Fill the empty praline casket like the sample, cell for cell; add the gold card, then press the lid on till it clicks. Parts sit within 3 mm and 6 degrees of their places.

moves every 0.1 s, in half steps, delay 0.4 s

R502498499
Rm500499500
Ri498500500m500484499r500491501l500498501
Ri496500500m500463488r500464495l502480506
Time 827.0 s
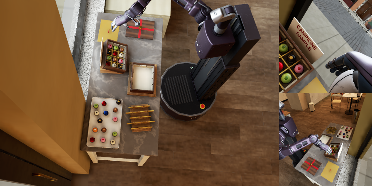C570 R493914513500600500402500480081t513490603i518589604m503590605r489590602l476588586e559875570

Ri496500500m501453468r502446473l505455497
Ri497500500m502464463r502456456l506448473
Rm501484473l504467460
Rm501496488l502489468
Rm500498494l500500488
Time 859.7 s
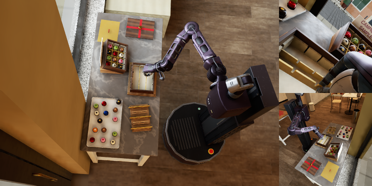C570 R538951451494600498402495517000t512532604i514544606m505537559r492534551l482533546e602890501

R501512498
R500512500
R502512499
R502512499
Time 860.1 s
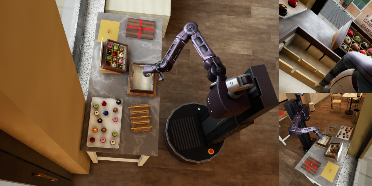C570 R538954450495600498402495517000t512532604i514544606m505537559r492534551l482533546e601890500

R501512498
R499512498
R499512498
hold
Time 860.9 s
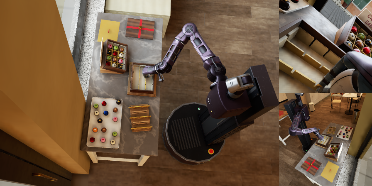C570 R538959451495600498402495517000t512532604i514544606m505536559r492534551l482533546e600892499

Rt501502499i501498499m500500499
R499496498t499500500i500499500m500500499
R500494500t500498500i500502500m500500501
R500490500t500496500i499504500m500500501
R501466498t500493500i498511500m500500502r500500501l500500501
R501442496500498500500t500493500i498513500m500500502r500500502
R498430488500490500500t500498500i499507499m500500503l500499502
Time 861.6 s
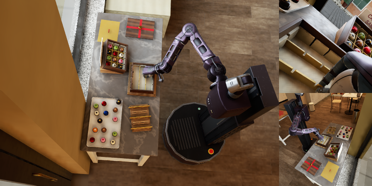C570 R538959450495600498402495517000t512531604i514544606m505537558r492534551l482533546e600892499

R498438478500480500500i500501499r500500502l500499502
R494460466502470499500l500499502
R492484461502462499500r500500502
R491498457502458499500l500500501
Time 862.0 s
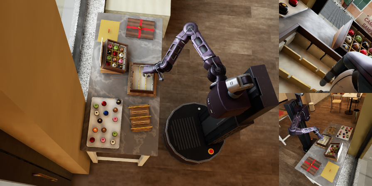C570 R537953450494600497402495517006t512525605i513552606m505536560r492534552l482533547e602890500

R491500455502458499500
R491500455502458499500
R491500455500458500500
R491500457500458500500
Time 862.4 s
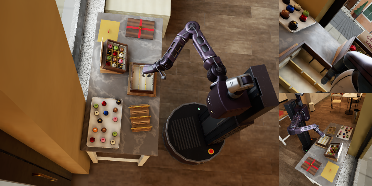C570 R536945445495600497400495499007t512525604i513553605m505536562r492534554l482532549e602889500

R493498456500456500500
R493498456502458499500
R493498456502458499500
R491500455502458499500
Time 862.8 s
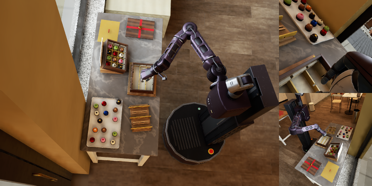C570 R535945438496600498404496474007t512526604i513553605m505536562r492534555l482532550e598889498

R491500455500458500500
R491500457501458502500
R493498456502458501500
R493498456502456499500
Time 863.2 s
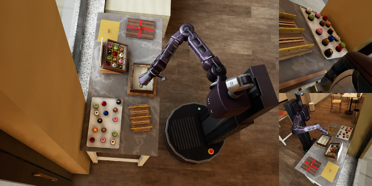C570 R533945428498600498417497444007t512526604i513553605m505536562r492534555l482532550e592889495

R493500454502456499500
R493500456502458499500
R493500456502458499500
R493498456502458499500
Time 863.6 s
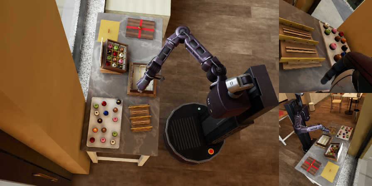C570 R531945420498600498436497423007t512526604i513553605m505536562r492534555l482532550e586889491

R493500454500458500500
R493500456502458499500e459478454
R494502458502458501500e462480451
R492508461502462501500e467494453
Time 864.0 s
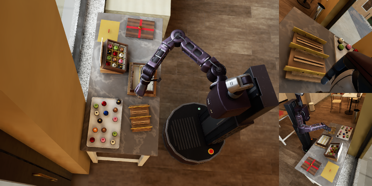C570 R529945412500600499461499408007t512526604i513553605m505536562r492534555l482532550e578889484

R496524466500468500500
R496536478500480500500
R499544490
R501530498
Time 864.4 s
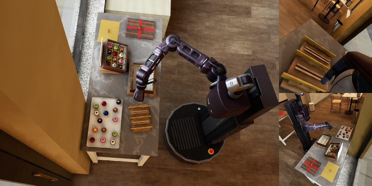C570 R527945403500600500489500401007t512526604i513553605m505536562r492534555l482532550e570887475

hold
hold
hold
hold
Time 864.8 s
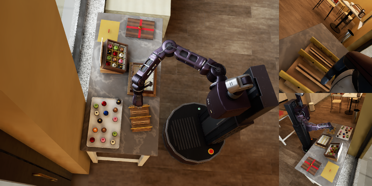C570 R526951398500600500505500400007t512526604i513553605m505536562r492534555l482532550e566892468

R504512499
R504526501t500505500i500495500
R504532501
R502526499t500505500i500495500
R501516498t501505500i501495500
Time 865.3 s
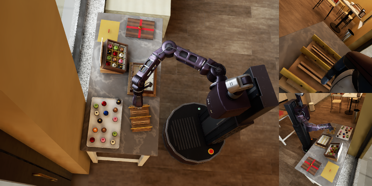C570 R526953399500600500504500400007t512526604i513553605m505536562r492534555l482532550e566893468

Rt500505500i500495500
Rt500505500i501494500
Rt500501499i500497499
Rt501504498i501494498m500500499r500500499l500501499
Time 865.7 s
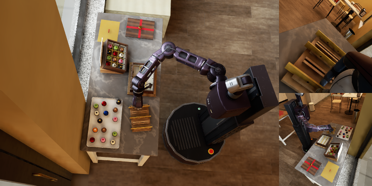C570 R527959399500600500504500400000t512530605i513548606m505536562r492534555l482532550e566895468

Rt501506497i501496498m500500498r500500498l501501498
Rt501506498i501498499m500500497
Ri500499499r500500498l500500498
hold
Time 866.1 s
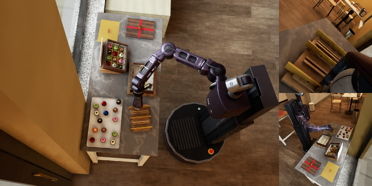C570 R526959399500600500504500400000t512532605i514544606m505536562r492534555l482532550e566896468

Rm500500498r500500498
hold
hold
hold
R504498501
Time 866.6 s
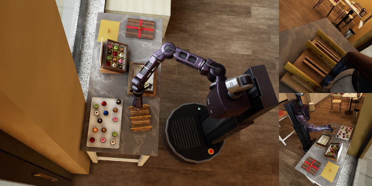C570 R526959399500600500504500400000t513531605i514543605m505537558r492534552l482533547e566896468

hold
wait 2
R502472499
R502446499e503468510
R502424508e507458517
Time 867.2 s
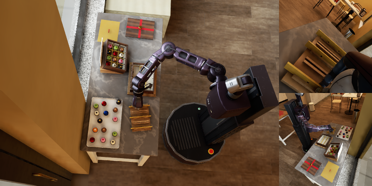C570 R527959399500600500504500400000t513531605i514543605m505537557r492534551l482533547e566896468

R504422522500502500500e514458527
R508442554497508503500
R513472586495512504500
R515490606495516504500
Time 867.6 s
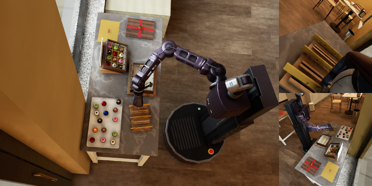C570 R527953399500600500504500400000t513531605i514543605m505537557r492534551l482533547e567893469

R516498610494516502500
R515500604494514502500
R514500596494512502500
R512504574496510501500
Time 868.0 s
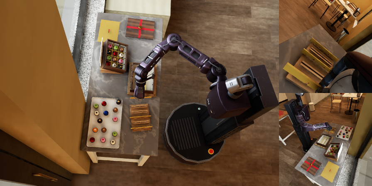C570 R528943411498600498499498400000t513531605i514543605m505537557r492534551l482533547e573888478

R509510550498508501500e530498522
R504508522
hold
hold
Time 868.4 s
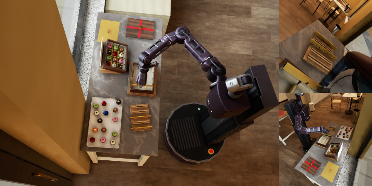C570 R531943432496600494489493401000t513531605i514543605m505537557r492534551l482533547e586890491

hold
hold
R498504501504500501500
R498508501509500502500
R498510501
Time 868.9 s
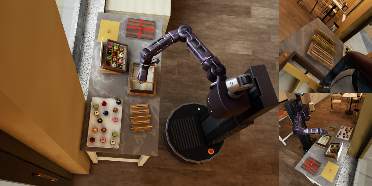C570 R532944436496600493486493401000t513531605i514543605m505537557r492534551l482533547e590889494

R502510499
R504510499501500502500
R506510498
R504510499499500498500
R501512498500500494500
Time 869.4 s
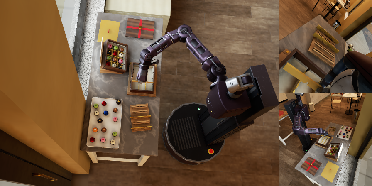C570 R531946437495600497487496401000t513531605i514543605m505537557r492534551l482533547e589889494

R499514498499500490500
R498516499499500490500
R498510499
hold
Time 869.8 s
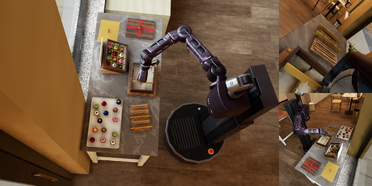C570 R532948437495600497487496401000t513531605i514543605m505537557r492534551l482533547e590890494

hold
hold
R501500498502500499500
R501502498
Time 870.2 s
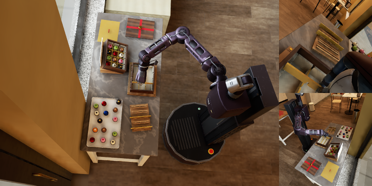C570 R531951437501600496486496401000t513531605i514543605m505537557r492534551l482533547e587891492

R501504498
R501508498
R501510498
R501512498
R502512499
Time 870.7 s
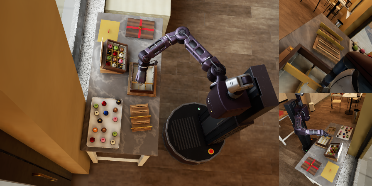C570 R531951437501600497486497401000t513531605i514543605m505537557r492534551l482533547e587891492

R502512499
R502512499
R501512498
R501512498
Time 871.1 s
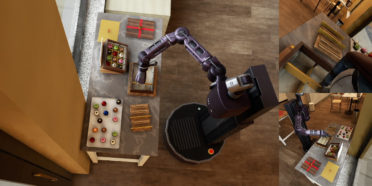C570 R531953436501600497486497401000t513531605i514543605m505537557r492534551l482533547e587892491

R501510498
R502510499
R502510499
R502512499
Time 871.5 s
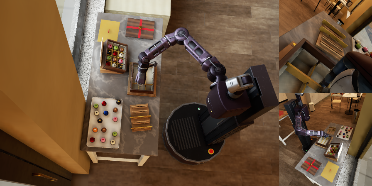C570 R531956436501600497486497401000t513531605i514543605m505537557r492534551l482533547e586893491

hold
hold
hold
Rt501504499i500499500
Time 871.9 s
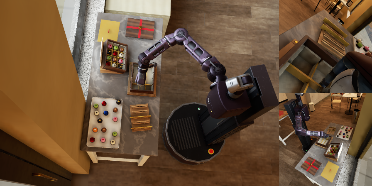C570 R531958437501600497486497401000t513531605i514543605m505537557r492534551l482533547e586894491

R499496498t500501500i500500501
Rt500498500i500502501
R501490498t500496500i499504501
R501470498t500492500i498511500m500500501r500500501l500500501
R501446496t500494500i499509500m500500503r500500502
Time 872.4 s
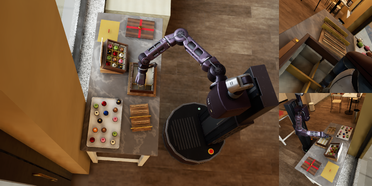C570 R531959437501600497486497401000t513531605i514543605m505537557r492534551l482533547e586894491

R501432481t500498500i500506499m500500504r500500503e501470504
R500432458502496499500t500501500m500500502l500500501e489472493
R499454427502494499500i500500499m500500502r500500502l501500502e467484474
R498482402502490499500e455494461
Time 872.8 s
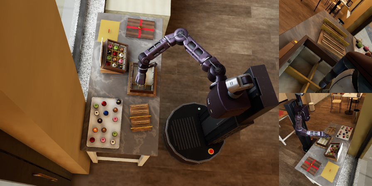C570 R531957436501600497486497401002t513527605i513548606m505537557r492534552l482533547e586893491

R497498386502490499500l500500501e442494446
R497500384502488501500l500500501
R497500386501490502500
R497500386501490502500
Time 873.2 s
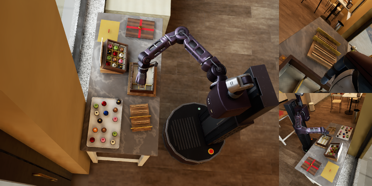C570 R531945430501600498488498401007t513525605i513553605m505537561r492534554l482533548e584889490

R497500386501490502500
R496502390501490502500e451494419
R499514404501490502500e462502424
R501526427501492502500
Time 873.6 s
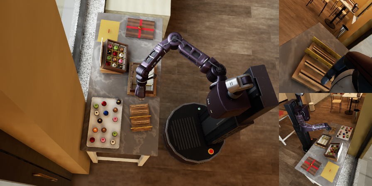C570 R530945408501600500496500400007t513525605i513553605m505537562r492534555l482533550e573888478

R503538460
R501540483
R501528498
R502510499500500500500
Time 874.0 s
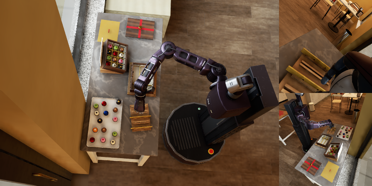C570 R529946387500600500502500400007t513525605i513553605m505537562r492534555l482533550e563888462

hold
hold
hold
R502512501
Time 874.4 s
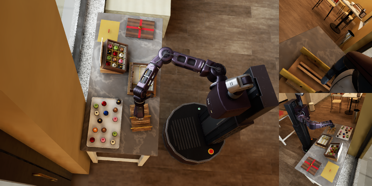C570 R528953381500600500504500400007t513525605i513553605m505537562r492534555l482533550e561892457

R503526503t500506500i500497501
R503532503
R502526499t500506499i500496500
Rt500506500i501493500
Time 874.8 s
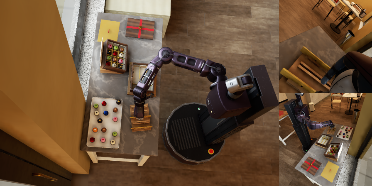C570 R528953381500600500504500400007t513525605i513553605m505537562r492534555l482533550e561892457

Rt500505500
R502500499t500504500i501493499
Rt500503498i501494498
Rt501505498i501494498m500500498r500500498l500500498
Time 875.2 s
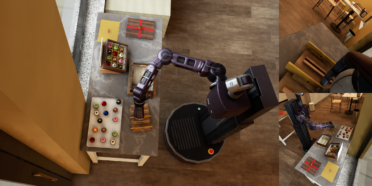C570 R529959382500600500504500400000t513531604i513549606m505537562r492534555l482533550e561896457

Rm500500497
Rr500500497
Rm500500498l500500498
hold
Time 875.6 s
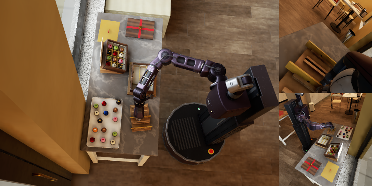C570 R529959382500600500504500400000t513533605i514546606m505537562r492534555l482533550e561896457

hold
R502472499m500500499r499501499
R502442501e501462510
R502418512
R503420530498502501500
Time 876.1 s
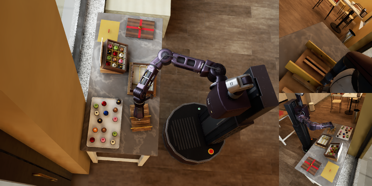C570 R529959382500600500504500400000t513534605i514546606m505537558r492534552l482533547e561896457

R505448565498506501500
R506474598496508501500
R508496619497508503500e555500592
R507500621497508503500e562498590
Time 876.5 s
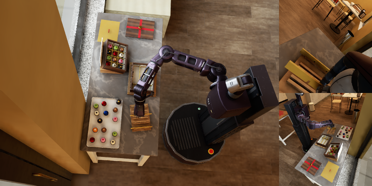C570 R529948384500600500504500400000t513534605i514546606m505537558r491535551l482533547e561890459

R508498617498510501500
R508498617498510501500
R508498619496508501500
R509500620496508501500
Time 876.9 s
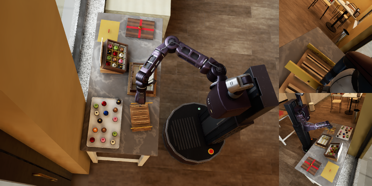C570 R530943403498600498499498400000t513534605i514546606m505537558r491535551l482533547e569888474

R508498617496508501500
R505500607499508502500
R504504582499506502500
R504510555500504500500
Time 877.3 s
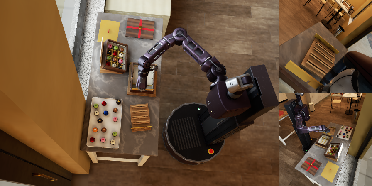C570 R531943423497600496494496400000t513534605i514546606m505537558r491535551l482533547e582889488

R502508527
R501504510
hold
hold
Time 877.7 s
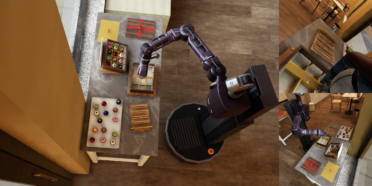C570 R532944446495600493488493401000t513534605i514546606m505537558r491535551l482533547e593890496

R501504498499500502500
R501508498499500504500
R502510499499500504500
R502510499499500504500
R504510499
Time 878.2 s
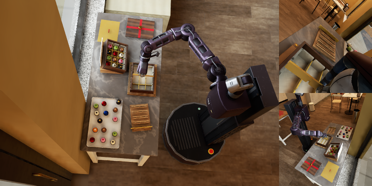C570 R532945448496600494488493401000t513534605i514546606m505537558r491535551l482533547e595890497

R505510496
R503510497501500498500
R501512498500500494500
R498514499499500490500
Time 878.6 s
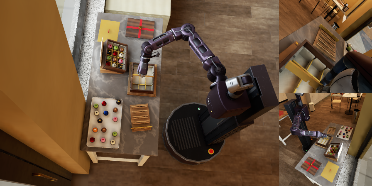C570 R532947448493599493488492401000t513534605i514546606m505537558r491535551l482533547e595891497

R498516499499500490500e480498489
Re488494493
R499502498
hold
